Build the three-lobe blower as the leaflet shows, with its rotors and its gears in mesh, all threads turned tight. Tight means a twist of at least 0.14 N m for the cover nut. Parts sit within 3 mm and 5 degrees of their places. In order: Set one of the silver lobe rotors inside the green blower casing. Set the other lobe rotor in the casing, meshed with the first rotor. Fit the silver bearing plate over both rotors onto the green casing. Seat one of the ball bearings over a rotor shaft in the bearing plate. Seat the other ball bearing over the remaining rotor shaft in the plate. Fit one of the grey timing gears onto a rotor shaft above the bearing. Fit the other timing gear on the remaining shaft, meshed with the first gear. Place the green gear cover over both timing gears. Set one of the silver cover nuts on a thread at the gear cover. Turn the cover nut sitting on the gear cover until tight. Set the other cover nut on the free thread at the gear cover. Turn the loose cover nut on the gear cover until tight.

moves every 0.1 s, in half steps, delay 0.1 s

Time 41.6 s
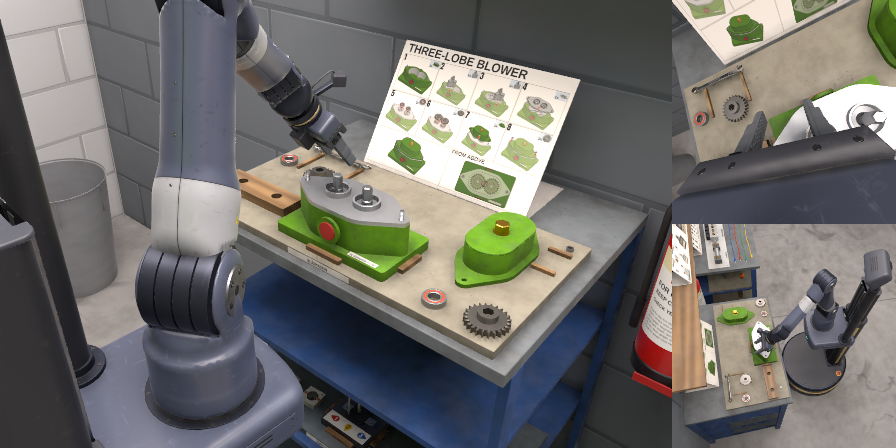C532 R499635533549578539562500422054e459536447

R459526588510508492500
R461526586510510492500
R459526588509510489500
R461526586509510489500
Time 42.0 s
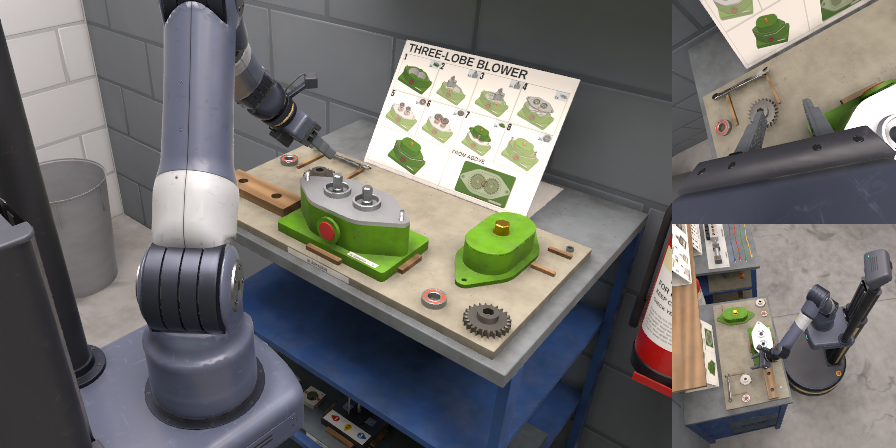C532 R491641550556573539557500418054e455544460

R461526586509512489500
R458526587507512488500
R459526585507514488500
R461524581507514488500
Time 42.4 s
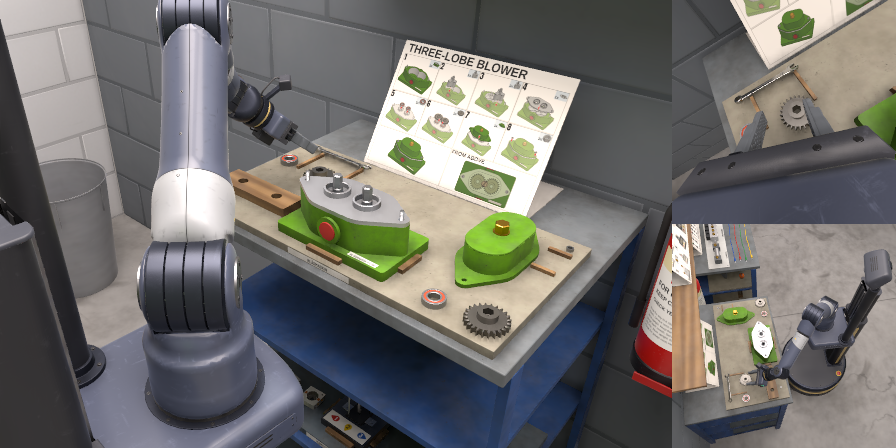C532 R482647569566565538550500413054e448559477

R463524578506512490500
R468524565505510491500
R482524538506506494500
R494522515
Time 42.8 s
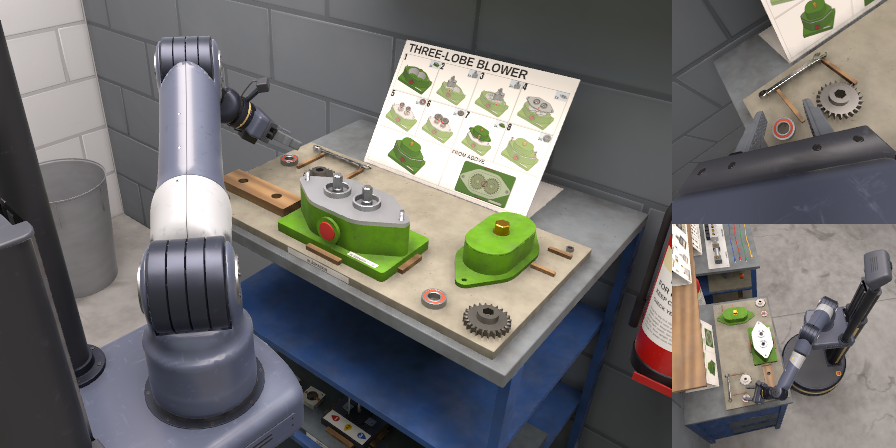C532 R474654587575558533540499409054e441583492

R501510503
R501502498
hold
hold
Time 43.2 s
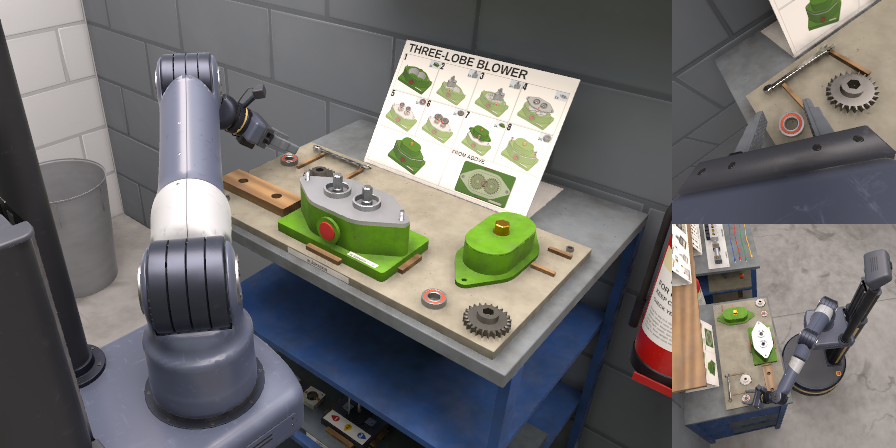C532 R474656588575557533540500409054e440585493

hold
hold
hold
R502496497
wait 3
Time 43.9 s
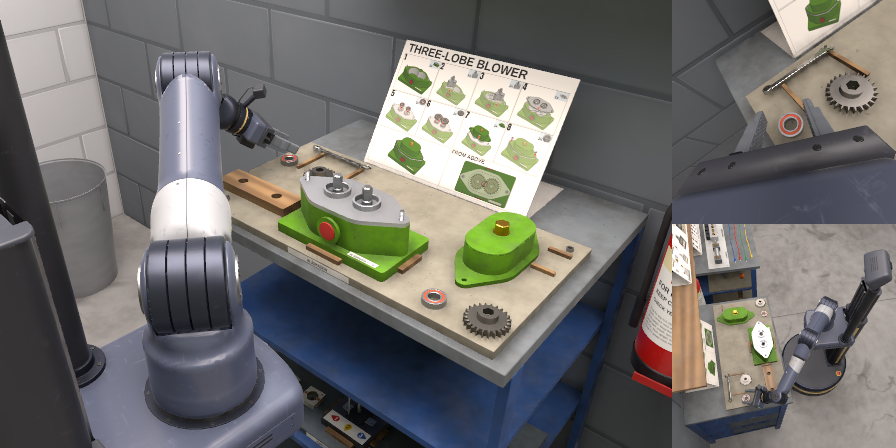C532 R474656588575557533541500409054e441584492

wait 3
R499506497
R499516495501500498500
R499524495
R498528496
R499524497
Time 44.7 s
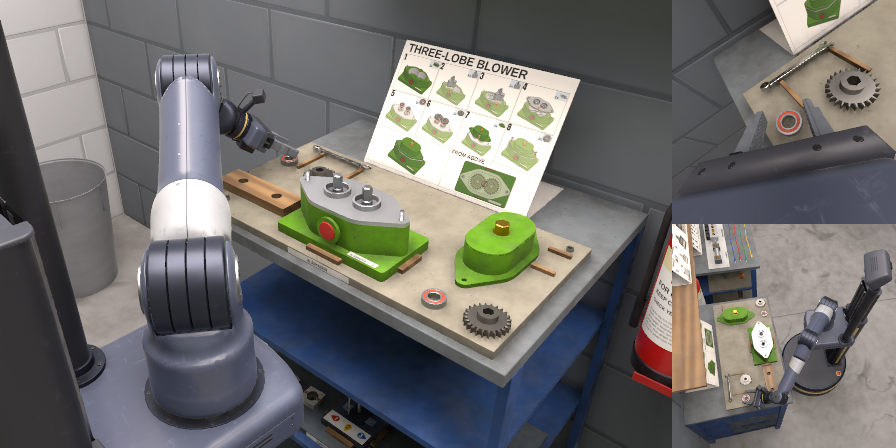C532 R474659587576556534541500409054e440586493

R501516498
R501508498
hold
hold
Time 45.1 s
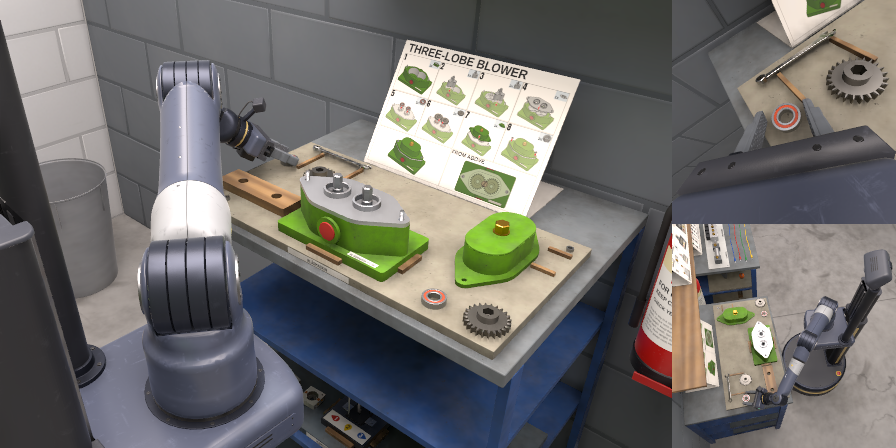C532 R474664587576556534541500409054e440588494

R500498496498500499460
R500498496498500499460
R501498498500500500460
R501498498503500499460
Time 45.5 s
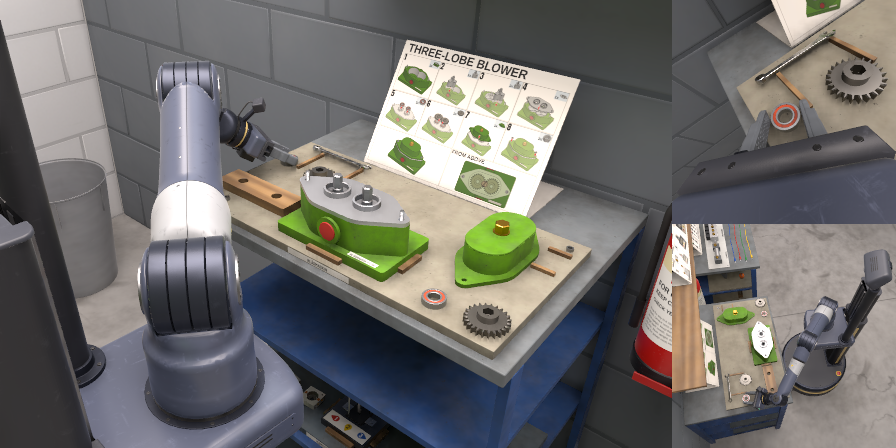C532 R474664587576556533541499409041e440589494

R501498498501500498490
R499498497500500500490
R499498497500500500490
hold
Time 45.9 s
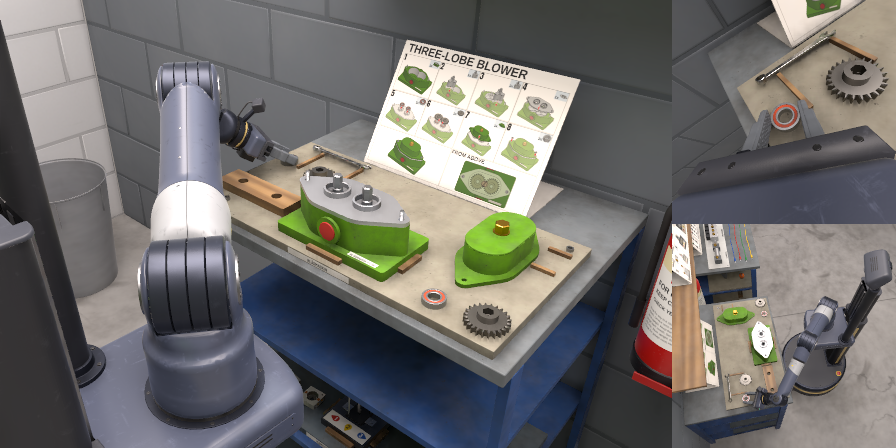C532 R474664587576556534541500409041e440589494

hold
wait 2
R501484498
R502470492
R511458469500494500500
